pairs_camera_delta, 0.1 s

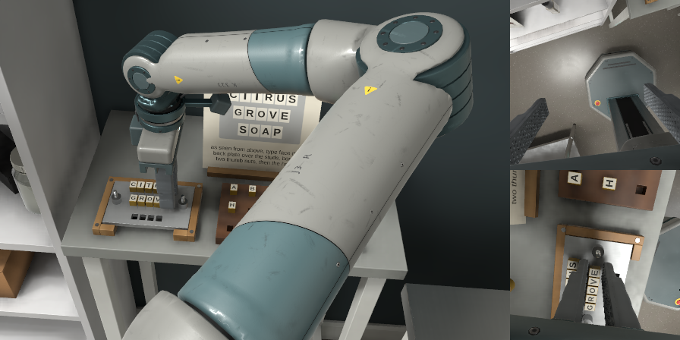R -143 41 880, -6 69 72, -5 72 -69, 19. L -444 -50 542, -6 70 72, 98 17 -9, 128. Camera 1611, 6 -69 -72

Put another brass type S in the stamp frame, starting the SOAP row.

R: position x=+8 y=-18 z=-23 | L: position x=+0 y=+0 z=+0 rotation rx=+0.0 ry=-0.1 rz=-0.1
